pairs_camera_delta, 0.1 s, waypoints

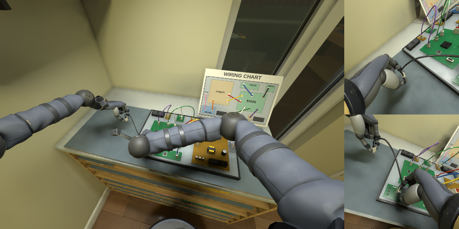R -140 145 632, -29 61 74, 33 -66 67, 4, tips 15 33 123, 16 59 125, 7 45 63, -10 43 56, -22 41 51. L -260 21 723, 22 77 59, -53 61 -59, 4, tips 15 -34 124, 16 -61 125, 7 -45 63, -10 -42 56, -22 -41 51. Base. Camera 625, 0 -70 -71

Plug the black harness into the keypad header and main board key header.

R: position x=+0 y=+3 z=+2 rotation rx=+2.3 ry=+0.5 rz=-1.4 grip=-4 thumb thumb_x=+3 thumb_y=+26 thumb_z=-10 index index_x=+5 index_y=-26 index_z=-12 middle middle_x=+0 middle_y=+0 middle_z=+0 ring ring_x=+0 ring_y=-2 ring_z=+1 little little_x=+1 little_y=+0 little_z=+1 | L: position x=+0 y=+0 z=+0 grip=-4 thumb thumb_x=+1 thumb_y=-11 thumb_z=-4 index index_x=+2 index_y=+10 index_z=-3 ring ring_x=+0 ring_y=+1 ring_z=+0 little little_x=+0 little_y=+0 little_z=+0 | base forward=+0 left=+0 turn_left=+0.0
